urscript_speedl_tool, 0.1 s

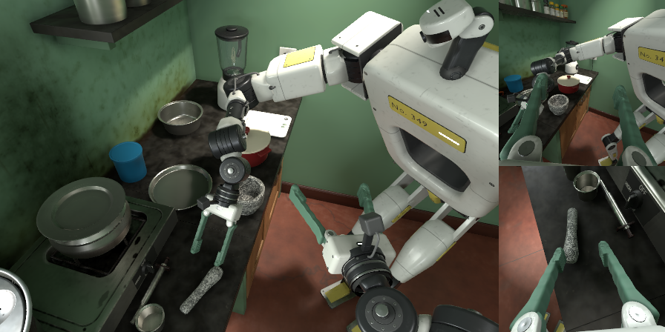R -116 769 473, -32 77 -56, -87 0 50, 64. L 155 444 406, -12 7 99, 99 9 11, 124. Camera 845, 0 68 74, 100 0 0

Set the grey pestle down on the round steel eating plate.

speedl(in_tool([0.000, 0.000, 0.000, 0.00, 0.00, 0.00]), a=5) # right
rq_move(123) # right
speedl(in_tool([0.000, 0.000, 0.000, 0.00, 0.00, 0.00]), a=5) # left
rq_move(0) # left
